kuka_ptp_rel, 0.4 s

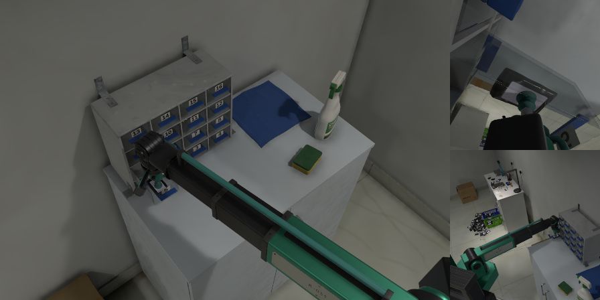R joints 34 87 135 138 0 -87 55, 672 -424 93, 0 0 -100, -100 -1 0, 40. Torso joints 701. Camera 387 271 1187, 7 -61 -79, -99 -12 0

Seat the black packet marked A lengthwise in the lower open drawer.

PTP_REL {A1 0.01, A2 2.26, A3 -0.8, A4 -0.8, A5 0.00, A6 -2.23, A7 -0.01}
